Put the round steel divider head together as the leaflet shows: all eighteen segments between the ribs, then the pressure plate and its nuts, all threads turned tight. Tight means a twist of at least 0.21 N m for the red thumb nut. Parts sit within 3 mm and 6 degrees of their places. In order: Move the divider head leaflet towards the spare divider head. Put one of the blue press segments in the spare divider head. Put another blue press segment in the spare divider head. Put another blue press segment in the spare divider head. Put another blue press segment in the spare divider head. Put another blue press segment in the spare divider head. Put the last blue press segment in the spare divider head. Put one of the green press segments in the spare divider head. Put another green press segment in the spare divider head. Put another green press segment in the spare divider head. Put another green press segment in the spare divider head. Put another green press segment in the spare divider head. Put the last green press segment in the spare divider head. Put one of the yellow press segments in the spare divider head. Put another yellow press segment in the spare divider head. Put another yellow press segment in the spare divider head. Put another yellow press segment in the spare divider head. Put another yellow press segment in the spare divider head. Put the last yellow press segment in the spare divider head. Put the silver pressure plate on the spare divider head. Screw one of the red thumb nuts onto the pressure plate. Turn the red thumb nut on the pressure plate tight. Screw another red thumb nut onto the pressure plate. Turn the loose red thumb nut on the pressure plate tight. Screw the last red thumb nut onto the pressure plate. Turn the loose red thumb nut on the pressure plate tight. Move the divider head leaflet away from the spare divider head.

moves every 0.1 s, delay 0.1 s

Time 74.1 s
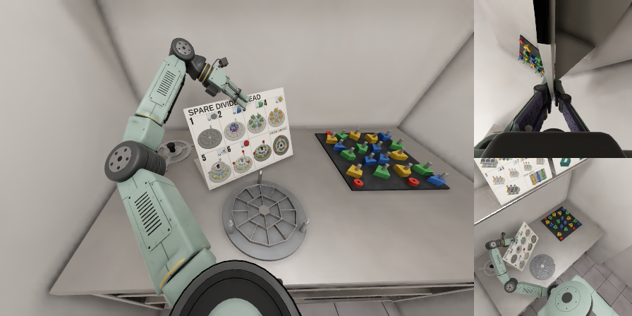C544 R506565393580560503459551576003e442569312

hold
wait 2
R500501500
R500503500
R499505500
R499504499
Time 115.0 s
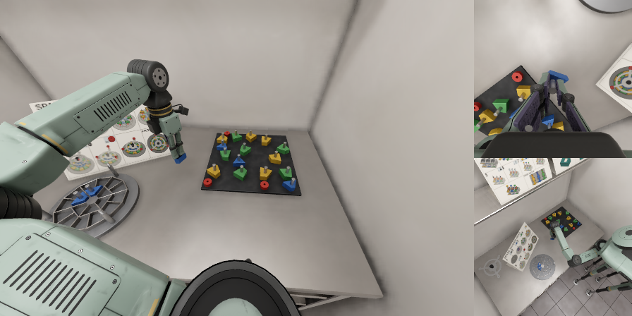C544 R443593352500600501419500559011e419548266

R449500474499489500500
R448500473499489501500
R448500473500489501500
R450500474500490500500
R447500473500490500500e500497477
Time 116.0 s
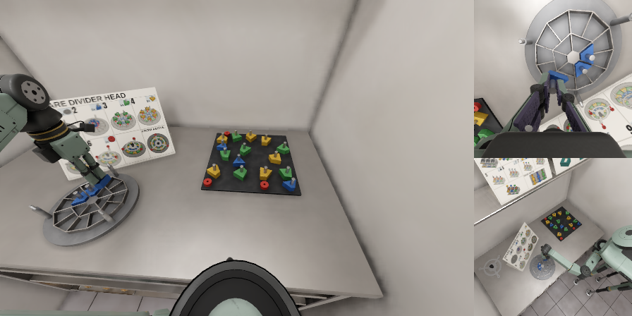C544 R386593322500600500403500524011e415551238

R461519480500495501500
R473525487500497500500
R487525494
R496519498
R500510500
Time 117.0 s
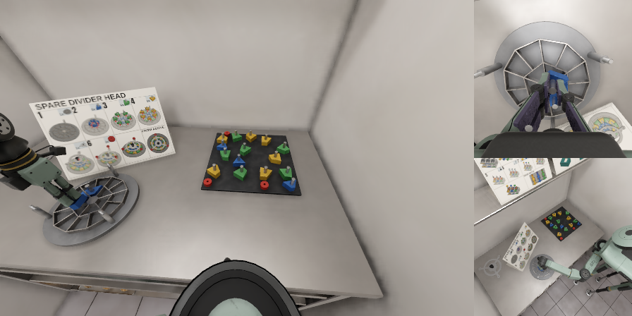C544 R371605314500600500402500519011e414557235

R506480508499514501500
R507485509499518501500
R506491509500519500500
R506495508500519500500
R505498507499519500500
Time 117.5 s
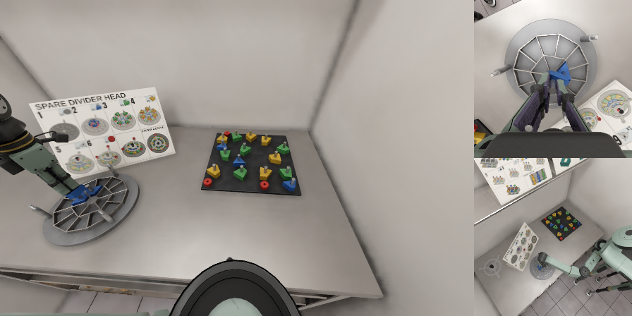C544 R374595318499600500410499543011e415553240

R505499507499519501500
R505499508499520501500
R505500508500520500500
R505501507500519500500
R505502507499519500500
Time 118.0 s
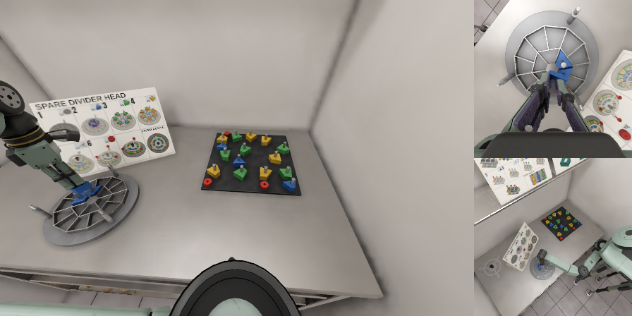C544 R377595322498600499433499574011e414554243

R506503508499520500500
R506505508499519500500
R506508508499519501500
R506515508499517501500
R505520508500513500500
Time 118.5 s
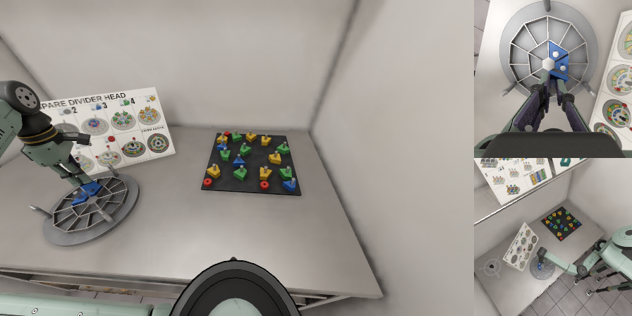C544 R379597326497600498460501592011e414555245

R503519505500507500500
R502515502500503500500
R501508500
R500503500
hold
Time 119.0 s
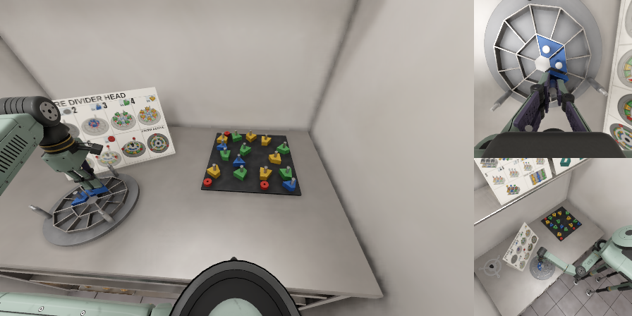C544 R381606328496600498472501596011e413559245

hold
R500501500
R500503500
R500505500
R500506500
R499506500
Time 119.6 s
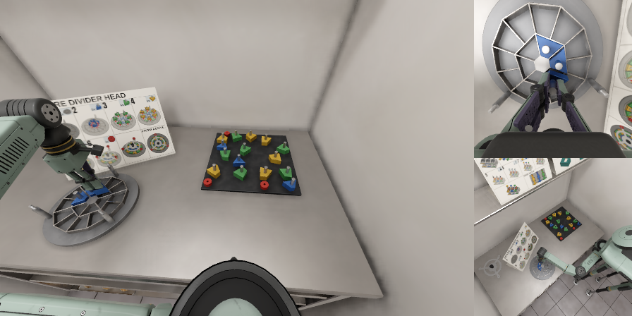C544 R381607329496600498472501596011e412560245

R499505500499500499500
R500505500
R500505501500500500500
R500505500
R500505500
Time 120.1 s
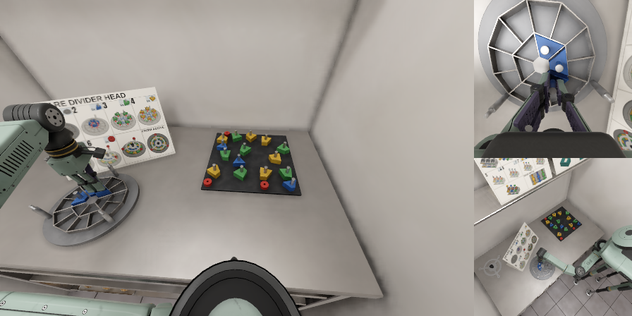C544 R381610329497600497472502596011e412561246

R500505500
R500504500
R500504501
R500505501
R500504501
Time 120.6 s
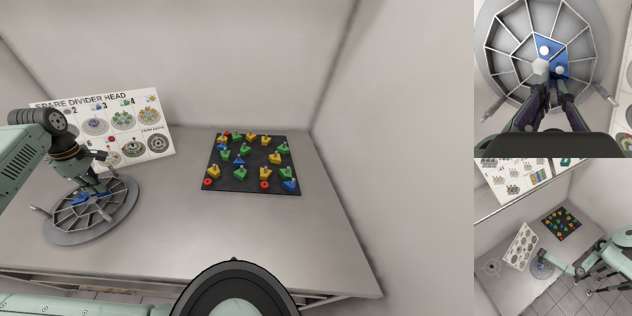C544 R381612329497600497472502596011e412563246

R500504501
R500505501
R500500500
hold
hold
hold
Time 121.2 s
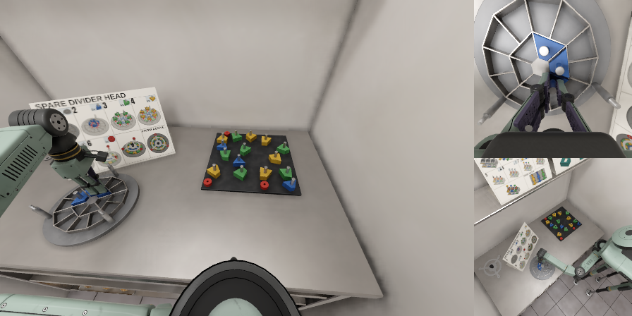C544 R381613329497600497472502596011e412563245

R500500501
hold
R500500501500500500510
hold
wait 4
R500491500
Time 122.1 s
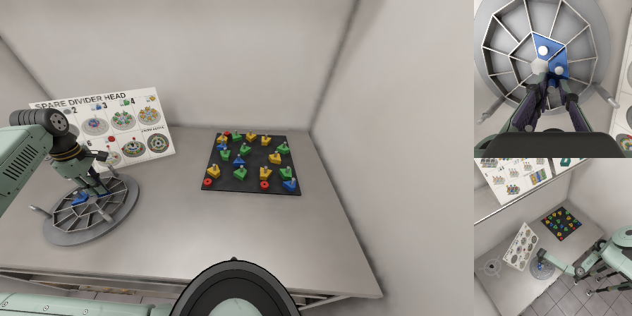C544 R381613329497600497472502596021e412563246

R501480500
R503466500
R509460500
R528472502500498500500
R546490503500496500500
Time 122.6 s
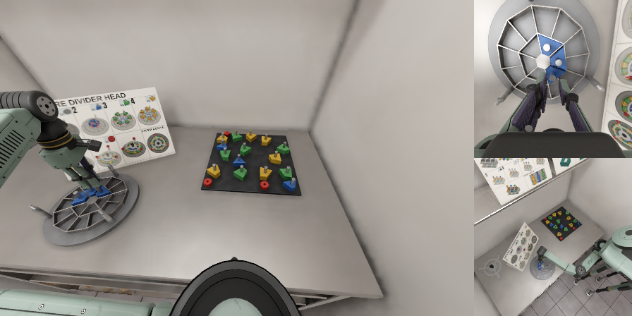C544 R384599329497600498472501596021e414555246

R555499503500495500500
R559501502500494499500
R559501503500493499500
R559501503501492499500
R558500503501492499500
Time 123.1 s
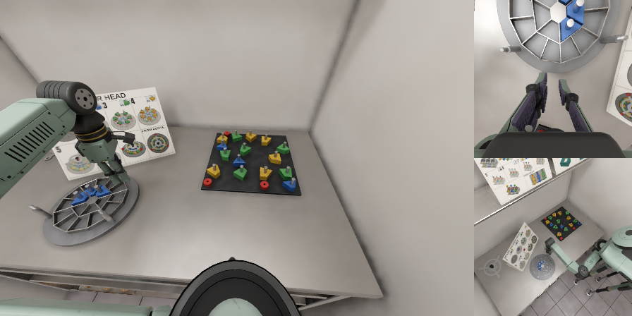C544 R410598330497600498463501593021e414553243

R558500503500492499500
R557500503500491498500
R559501503500491498500
R559501503501491499500
R559500503501491499500e504494522
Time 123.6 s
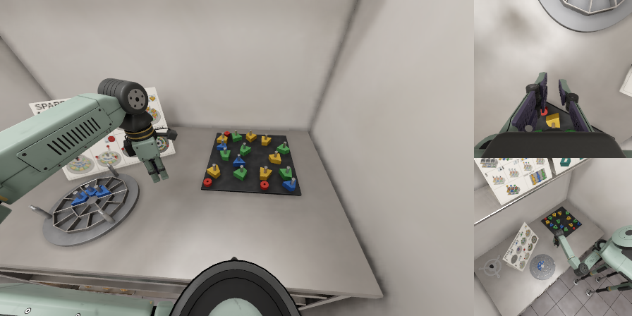C544 R440598332498600498449500586021e416548247

R557500503500490499500e503501528
R559501503500490499500e505500532
R559501503500490499500e505504537
R558499503501491499500e508500537
R557500503501491499500e511503541
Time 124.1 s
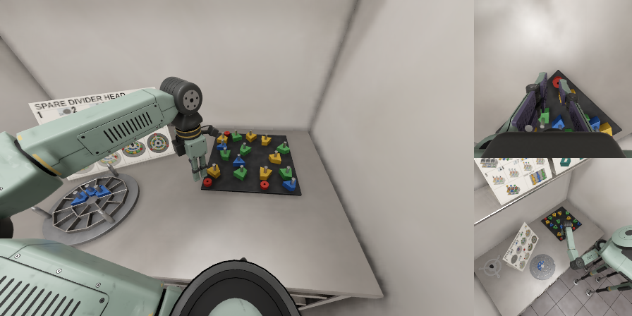C544 R471598334498600499435500576021e419546262

R557500503500491499500e515502543
R559500503500491499500e520498544
R557500503500491499500e523500545
R557500503501492499500e527500545
R558501504501492499500e530503546
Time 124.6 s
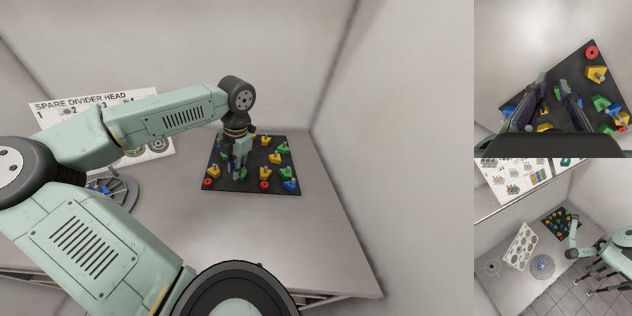C544 R501598336498600499423499564021e428545285

R558502503501492499500e534504545
R558503503500493499500e538503542
R556504503500494499500e540508541
R556506503501494499500e542509538
R550509503501495499500
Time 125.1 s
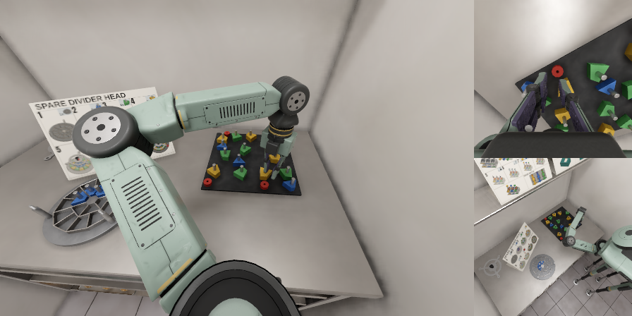C544 R532599338499600499416499554021e447547309

R541511502501496499500
R526512501
R515512501
R505507501
hold
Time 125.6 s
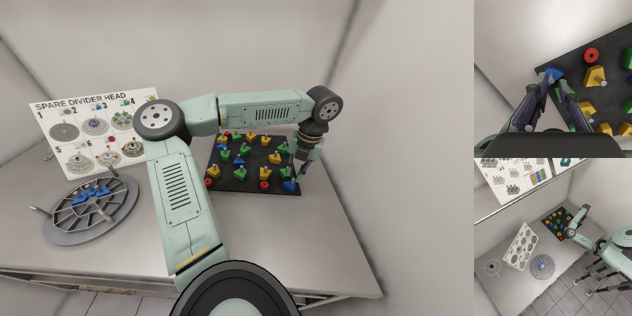C544 R551605338500600500413500548021e463549320

R499500500
hold
R500502500
R500508500
R500516500
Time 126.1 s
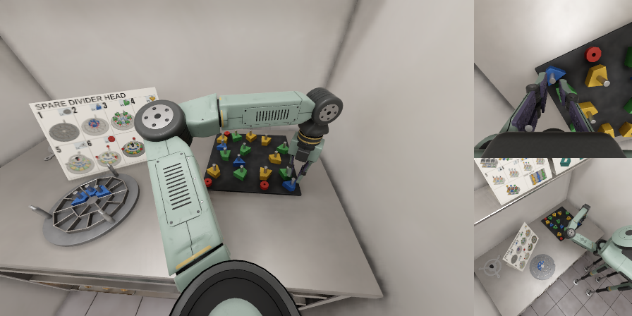C544 R551606339500600500413500549021e462549320

R500518500
R500516500
R499512500
R500508500
R500504500
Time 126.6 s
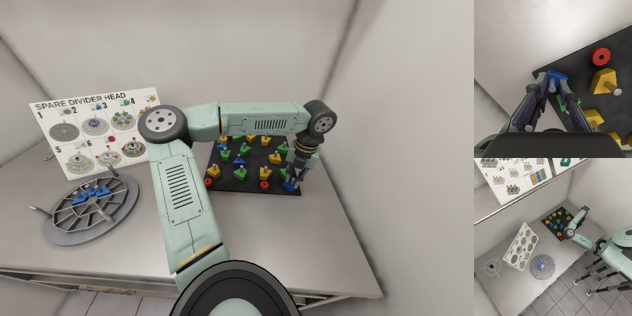C544 R551613339500600500413500549021e462552321

hold
hold
R500500500500499500486
hold
hold
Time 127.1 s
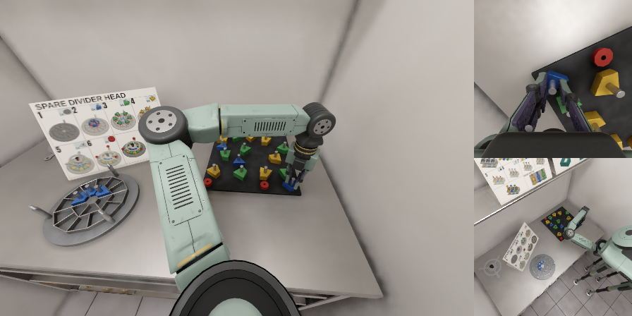C544 R551614339500600500412500548019e462552321

hold
hold
hold
hold
hold
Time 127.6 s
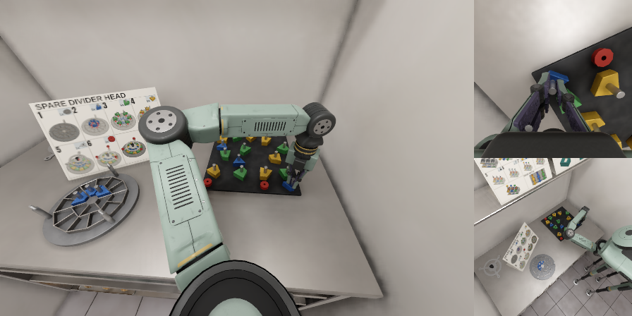C544 R551614339500600500412500548010e462552321

hold
hold
R496492500500501500500
R489485499500502500500
R474481497500505500500
R460482496500508500500
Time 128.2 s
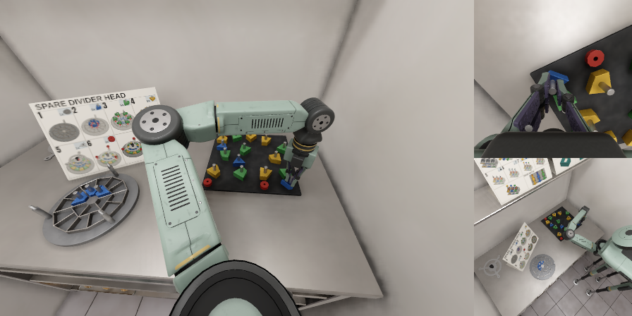C544 R548610338500600500413500550010e460551319

R450486495499511500500
R447491495499513500500
R446495495500515501500
R444496494500516501500e459518466
R446498494499517501500
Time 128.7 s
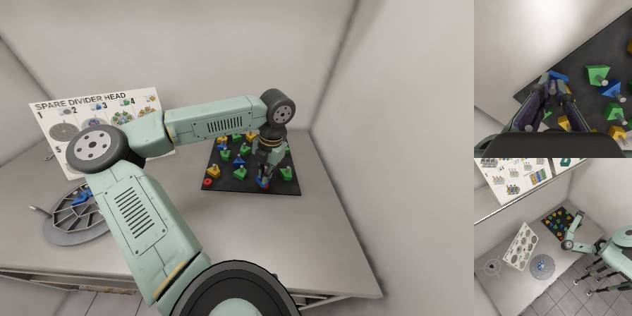C544 R518604335501600501429500570010e435556301

R445499495499518501500e465511459
R446500495500519501500e470502455
R448500495500519501500e475496453
R449500495500519501500e479497454
R451500495499518501500e482496455
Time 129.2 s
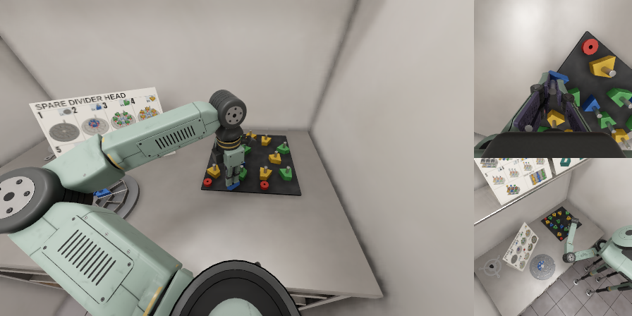C544 R492604332500600500454500589010e421559282

R452500495500519500500e486498457
R452500495500519500500e488503460
R453500495500519501500e492498462
R452500496500519501500e494500466
R452499496500519501500e496498467
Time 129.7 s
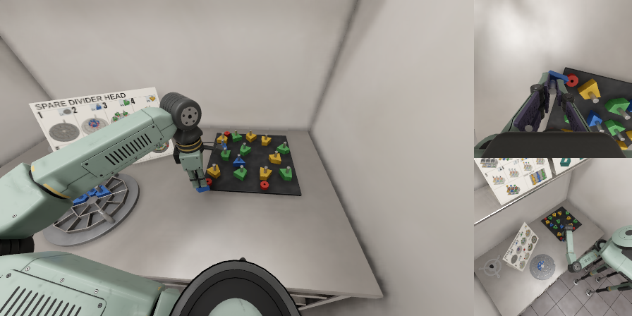C544 R467604329500600500486500599010e414559259

R452500495500519500500e498498469
R451500495500519501500e498502473
R451500495500519501500e499501474
R450500495500519501500e501497477
R448500494500519501500e501500480
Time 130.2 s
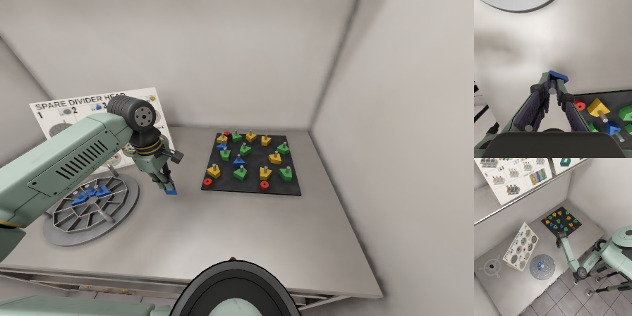C544 R441604327500600500521500598010e413559243

R447500495500519500500e501499483
R445500495500519500500e503493486
R445500495500518501500
R446500494500516501500
R445501495500515501500
